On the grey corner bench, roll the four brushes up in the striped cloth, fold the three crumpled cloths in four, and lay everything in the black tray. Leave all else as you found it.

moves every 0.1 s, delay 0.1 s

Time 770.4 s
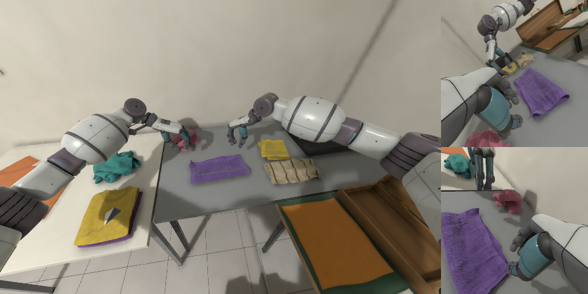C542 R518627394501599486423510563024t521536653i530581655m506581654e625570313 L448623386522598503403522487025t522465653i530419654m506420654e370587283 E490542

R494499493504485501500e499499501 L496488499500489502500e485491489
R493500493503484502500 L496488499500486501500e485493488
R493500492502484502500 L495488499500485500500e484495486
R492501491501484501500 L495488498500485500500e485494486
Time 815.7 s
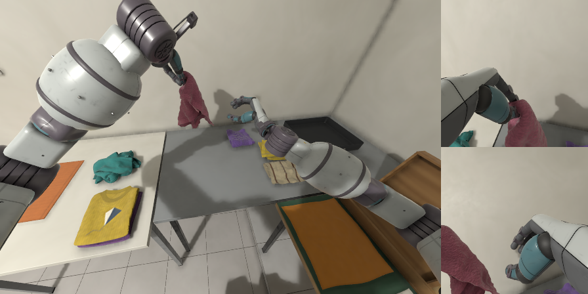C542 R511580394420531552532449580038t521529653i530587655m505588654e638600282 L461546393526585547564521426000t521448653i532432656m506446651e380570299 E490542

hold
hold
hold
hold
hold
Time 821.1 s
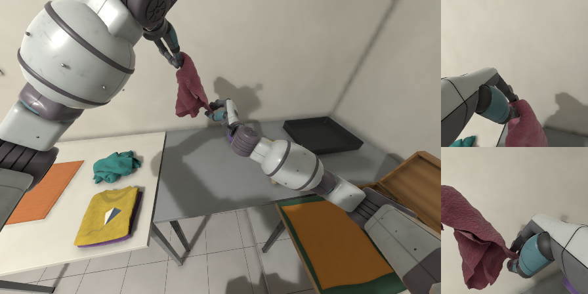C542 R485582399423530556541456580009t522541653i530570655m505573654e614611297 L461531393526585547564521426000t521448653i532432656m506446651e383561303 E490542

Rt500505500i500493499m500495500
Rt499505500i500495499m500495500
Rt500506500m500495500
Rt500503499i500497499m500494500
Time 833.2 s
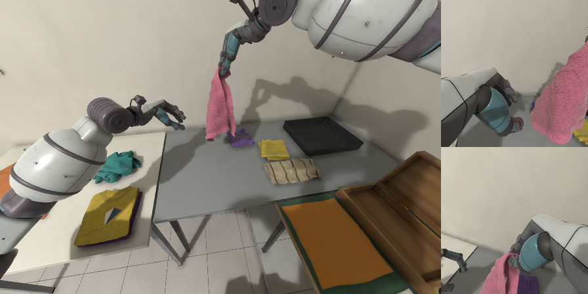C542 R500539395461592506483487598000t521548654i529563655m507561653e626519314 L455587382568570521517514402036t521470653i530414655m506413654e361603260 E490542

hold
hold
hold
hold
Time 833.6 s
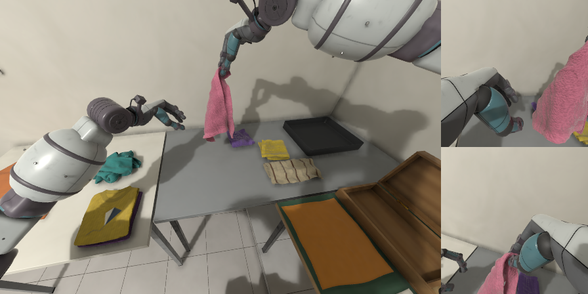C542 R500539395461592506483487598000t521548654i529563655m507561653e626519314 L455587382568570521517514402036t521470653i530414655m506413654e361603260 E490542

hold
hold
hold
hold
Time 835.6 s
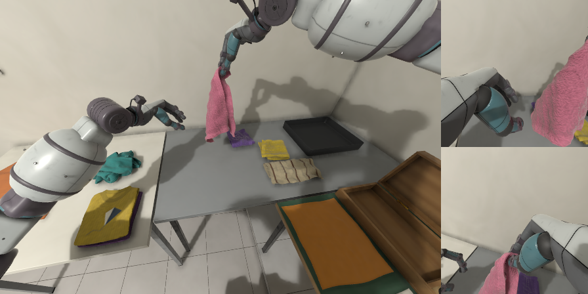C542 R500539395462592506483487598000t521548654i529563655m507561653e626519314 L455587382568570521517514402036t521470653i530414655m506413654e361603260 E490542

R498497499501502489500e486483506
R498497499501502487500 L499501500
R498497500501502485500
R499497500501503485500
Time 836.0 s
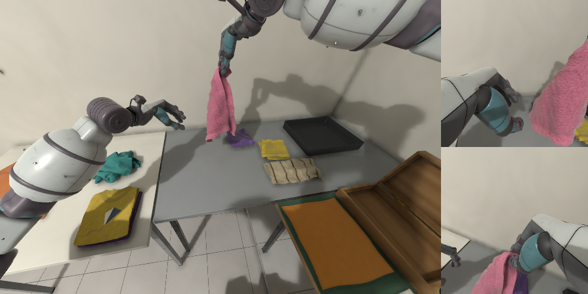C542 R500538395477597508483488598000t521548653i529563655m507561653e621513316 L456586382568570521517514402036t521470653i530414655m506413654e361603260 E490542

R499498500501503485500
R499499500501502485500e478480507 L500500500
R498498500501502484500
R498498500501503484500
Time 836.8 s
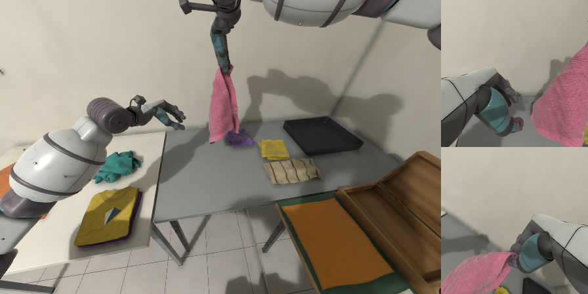C542 R501537395521597511486492599000t521548653i529563655m507561653e603499322 L455587382568570521517514402036t521470653i530414655m506413654e361603260 E490542

R498498499501503484500
R497499500501502485500
R498500501501502485500
R499500500501503485500
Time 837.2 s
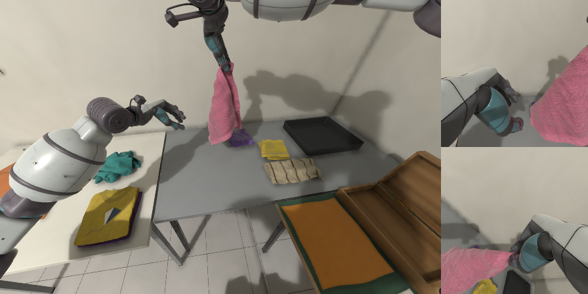C542 R502536395542590511488493599000t521548653i529563655m507561653e592492323 L455586382568570521517514402036t521470653i530414655m506413654e361603260 E490542

R499500500501503485500
R499500500501502485500e474488502
R498500500501502486500
R499499500501502488500
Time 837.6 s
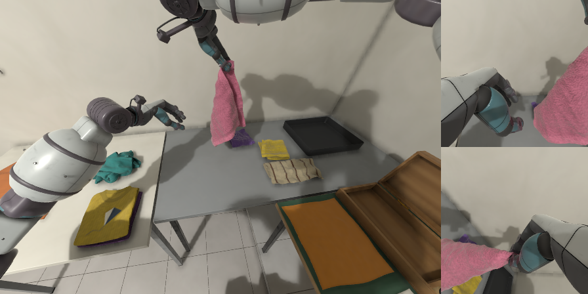C542 R502536396563577511490494599000t521548653i529563655m507561653e579486325 L455587382568570521517514402036t521470653i530414655m506413654e361603260 E490542

R500500500501501492500
R500500500500501494500
hold
R500500500500500499500
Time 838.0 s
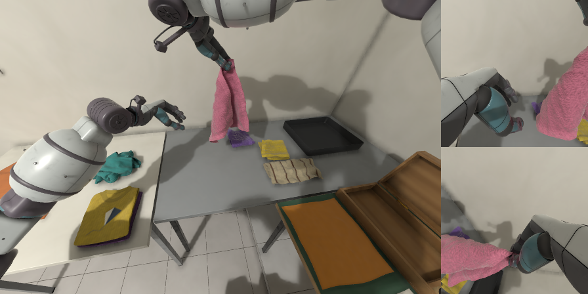C542 R502535395570571510491495599000t521548653i529563655m507561653e575485325 L455587382568570521517514402036t521470653i530414655m506413654e361603260 E490542

hold
hold
hold
hold
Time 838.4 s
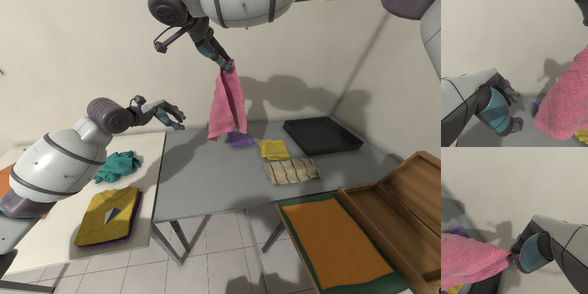C542 R502535396570571510491495599000t521548653i529563655m507561653e574485325 L455587382568570521517514402036t521470653i530414655m506413654e361603260 E490542

hold
hold
hold
hold
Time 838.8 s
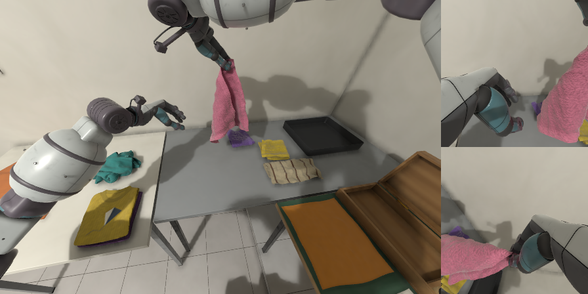C542 R502535396570571510491495599000t521548653i529563655m507561653e574485325 L455587382568570521517514402036t521470653i530414655m506413654e361603260 E490542

hold
hold
hold
hold
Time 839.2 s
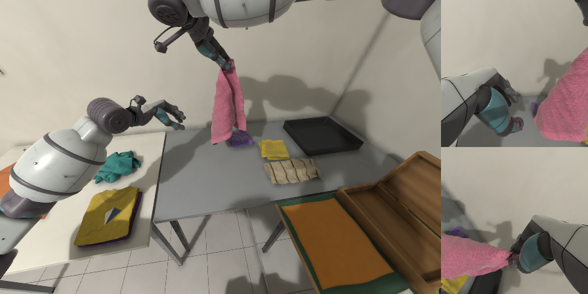C542 R502535396570571510491495599000t521548653i529563655m507561653e574485325 L455587382568570521517514402036t521470653i530414655m506413654e361603260 E490542

hold
hold
hold
hold
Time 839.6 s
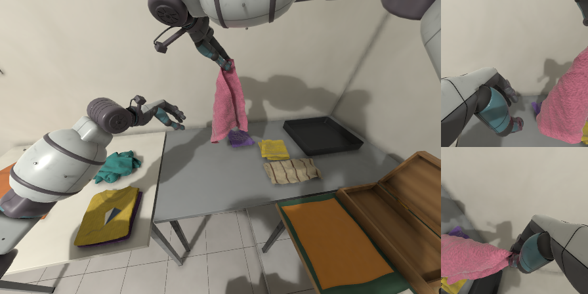C542 R502535396570571510491495599000t521548653i529563655m507561653e574485325 L455587382568570521517514402036t521470653i530414655m506413654e361603260 E490542

hold
hold
R500500499500497500500
R501500498500492499500
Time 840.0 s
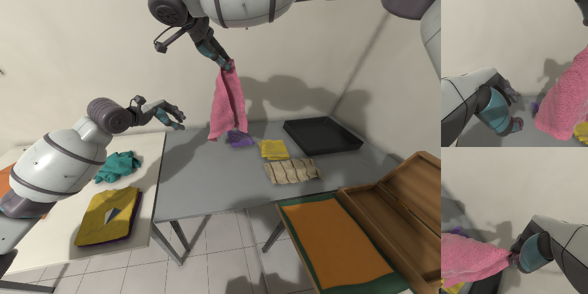C542 R502535396570571510491495599000t521548653i529563655m507561653e574485325 L455587382568570521517514402036t521470653i530414655m506413654e361603260 E490542

R502499496500487499500e518497494
R503499495499484500500e525498492
R504498495499483500500e530500491
R504499496499483500500e530503492
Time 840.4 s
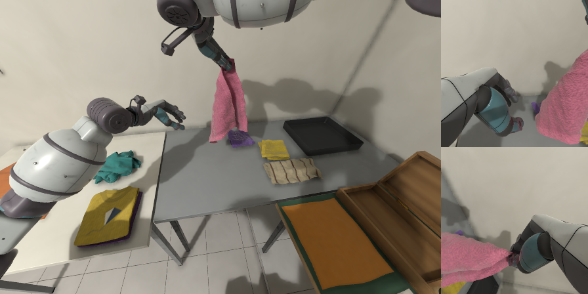C542 R503535395567570524471496596000t521548653i529563655m507561653e582484323 L455587382568570521517514402036t521470653i530414655m506413654e361603260 E490542

R504499496499482500500e530504491
R503500495499482499500
R504499495499482499500
R504498495499482500500
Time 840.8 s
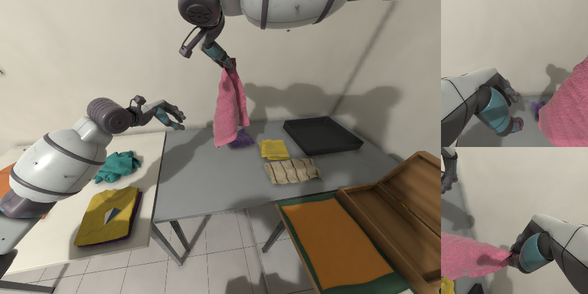C542 R504535393560569540447497585000t521548653i529563655m507561653e594486319 L455587382568570521517514402036t521470653i530414655m506413654e361603260 E490542

R505499496499483500500
R505500496499483500500
R504500496498482500500e530510488
R504500496498482500500e529509487
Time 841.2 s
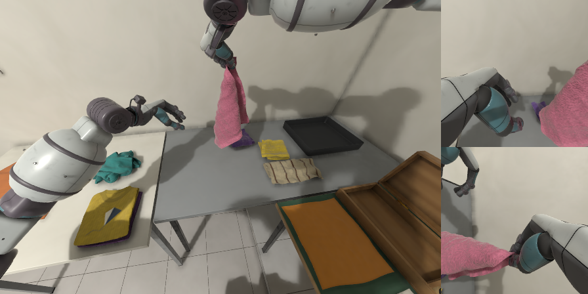C542 R505534392548570553427498569000t520548653i529563655m507561653e607490316 L455587382568570521517514402036t521470653i530414655m506413654e361603260 E490542

R505499496499482499500
R506500496499482499500
R506501496499483500500
R506501496499483501500
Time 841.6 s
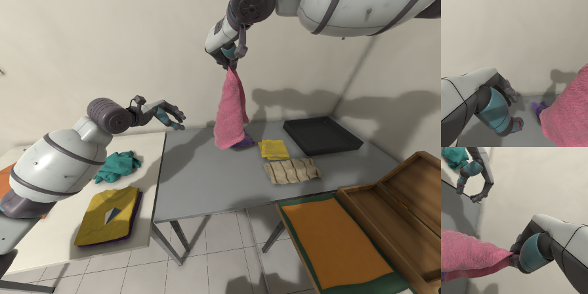C542 R506534390534570563412500547000t520548653i529562655m507561653e618495311 L455587382568570521517514402036t521470653i530414655m506413654e361603260 E490542

R505501496499482500500e524513487
R506500496499482500500e522513487
R506500496500482500500e519512488
R506501496500482500500e518513489
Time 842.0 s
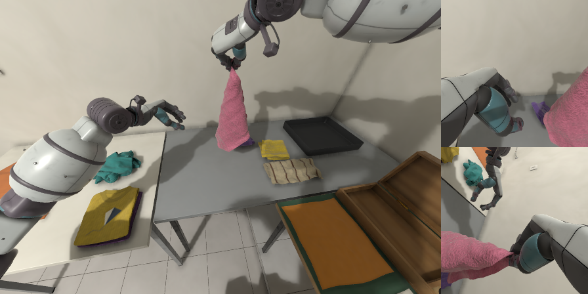C542 R508534388514570570402501520000t520548653i529562655m507561653e630502304 L455587382568570521517514402036t521470653i530414655m506413654e361603260 E490542

R506500497499482500500e516512490
R506501497499482500500
R505500497499482500500
R506500497499482500500
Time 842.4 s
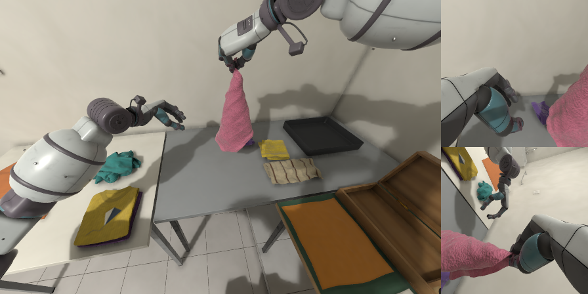C542 R509534387498570571400501497000t520548653i529562655m507561653e635506301 L455587382568570521517514402036t521470653i530414655m506413654e361603260 E490542

R505501496499482500500
R506501497500483500500
R505500497500482500500e504512500
R505500497499482500500
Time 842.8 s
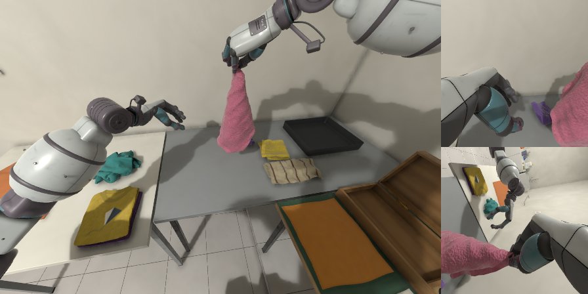C542 R511534385480570568404501471000t520548653i529561654m507561653e639514300 L455587382568570521517514402036t521470653i530414655m506413654e361603260 E490542

R505500497499482500500
R505501498499482500500
R505501498500482500500
R504501498500482499500
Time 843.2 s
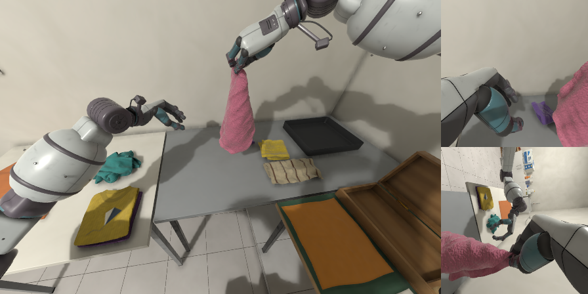C542 R512534384462570560415500447000t519548653i529561654m507561653e639519301 L455587382568570521517514402036t521470653i530414655m506413654e361603260 E490542

R504501497500482499500e492507510
R504500497499482499500e491503510
R504500497499482499500e490504511
R503500498500482500500e488504513
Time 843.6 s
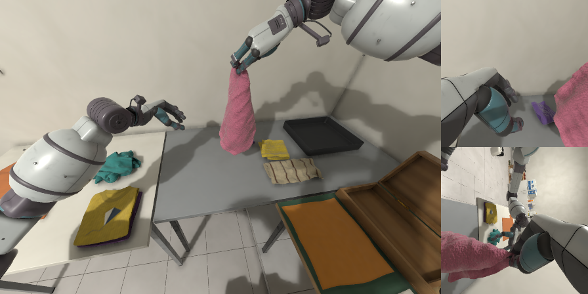C542 R513534382448570549432500427000t519548653i529561654m507561653e636523305 L455586382568570521517514402036t521470653i530414655m506413654e361603260 E490542

R503503498500482499500
R503501498500482499500
R503501498499482499500
R503501498499482499500e483499515
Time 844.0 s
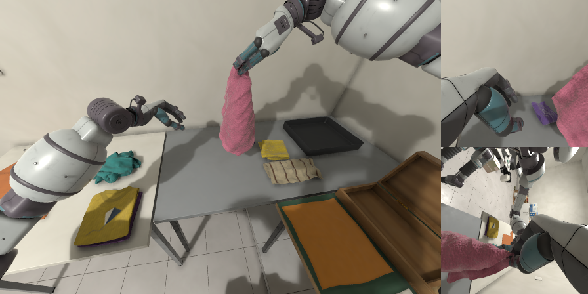C542 R515534380437570534453500412000t519548653i529560654m507561653e631525310 L455587382568570521517514402036t521470653i530414655m506413654e361603260 E490542

R503501498500482499500
R502501498500483498500
R501500498500485498500
R501501498500487499500
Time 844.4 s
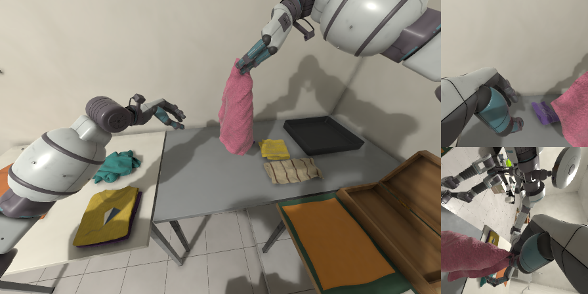C542 R516533378431570517477500403000t519548653i529560654m507561653e625524316 L455586382568570521517514402036t521470653i530414655m506413654e361602260 E490542

R501501499500490499500
R501500499500493499500e490496507
R500500499500496499500
hold
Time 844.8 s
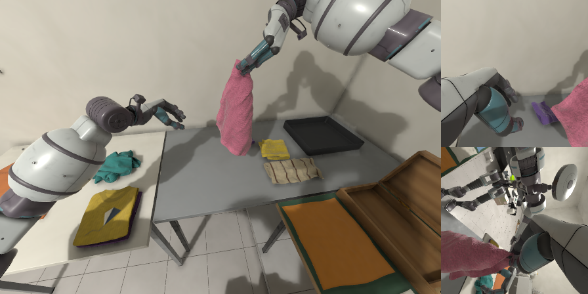C542 R516533377429570507490500400000t519548653i529560654m507561653e620524319 L455586382568570521517514402036t521470653i530414655m506413654e361602260 E490542

hold
hold
hold
hold
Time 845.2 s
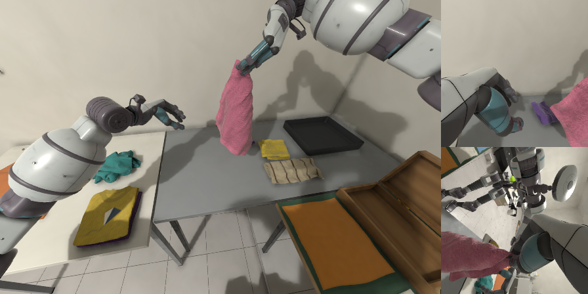C542 R516534377430571507490500400000t519548653i529560654m507561653e619524320 L455586382568570521517514402036t521470653i530414655m506413654e361602260 E490542

hold
R500500500500499500500
hold
hold
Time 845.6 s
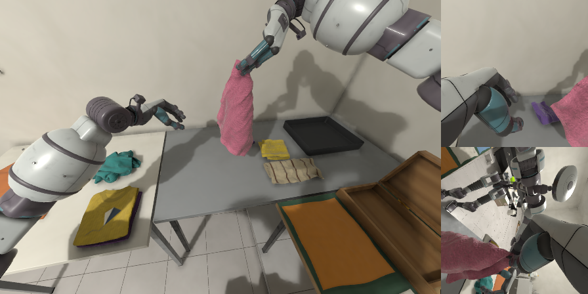C542 R516534377430571506491500400000t519548653i529560654m507561653e619524320 L455586382568570521517514402036t521470653i530414655m506413654e361602260 E490542

hold
hold
hold
hold
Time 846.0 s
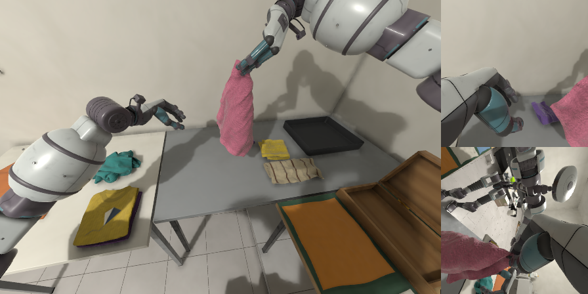C542 R516534377430571506491500400000t519548653i529560654m507561653e619524320 L455586382568570521517514402036t521470653i530414655m506413654e361602260 E490542

hold
hold
hold
hold
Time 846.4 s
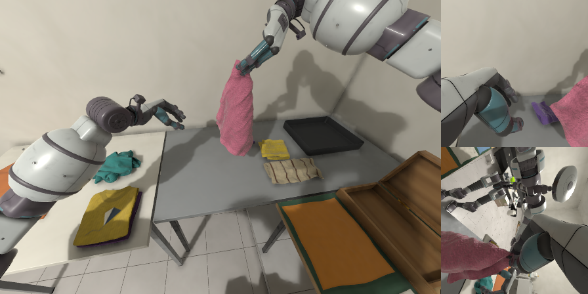C542 R516534377430571506491500400000t519548653i529560654m507561653e619524320 L455586382568570521517514402036t521470653i530414655m506413654e361602260 E490542

hold
hold
hold
hold
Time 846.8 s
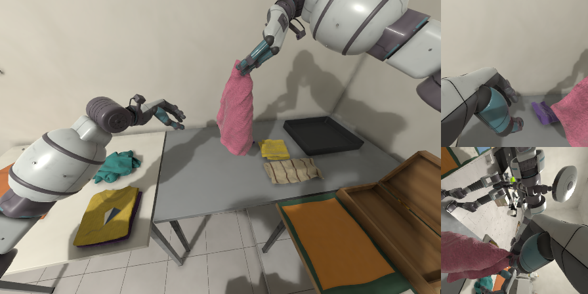C542 R516534377430571506491500400000t519548653i529560654m507561653e619524320 L455586382568570521517514402036t521470653i530414655m506413654e361602260 E490542

hold
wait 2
L500500500500501500500
R500500498 L501500503500503500500
R500500496 L502500507500506500500
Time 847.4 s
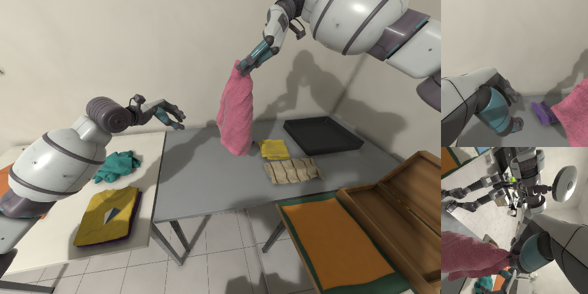C542 R516534377430571506491500400000t519548653i529560654m507561653e619524320 L456586382568570521516514402036t521470653i530414655m506413654e361602260 E490542

R500500494 L504500510499511500500
R500500493 L506500512498514500500
R500500492 L507500512498515500500
R500500491 L508500511498515500500
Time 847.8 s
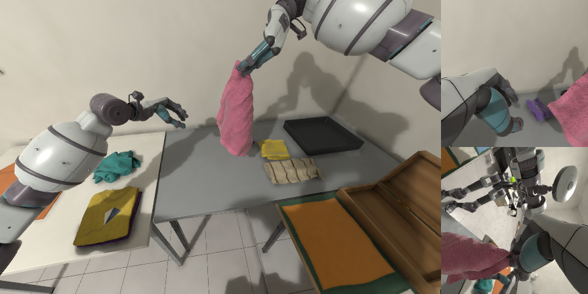C542 R516534375430571507491500400000t519548653i529560654m507561653e620525319 L457586385570570510502512401036t521470653i530414655m506413654e363600265 E490542

R499499491 L509499510499515500500e512490520
R499499491 L510500508499515501500
R500499491500499500500 L511499507498514501500
R500502491 L512502507498514501500
